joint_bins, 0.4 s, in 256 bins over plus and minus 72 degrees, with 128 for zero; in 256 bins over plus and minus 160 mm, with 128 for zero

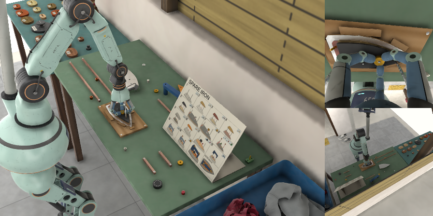R joints 4 26 130 -10 16 121, 347 -41 37, 0 -6 -100, -42 -90 5, 20, tips 0 -17 132, 18 5 133, -13 12 132. Torso joints 276. Base. Camera -221 -1389 1246, 39 67 -63, 86 -51 0

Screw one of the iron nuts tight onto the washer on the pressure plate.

128 128 128 127 128 106 50 128 122 129 135 130 130 123 133 130 128 128 128 128
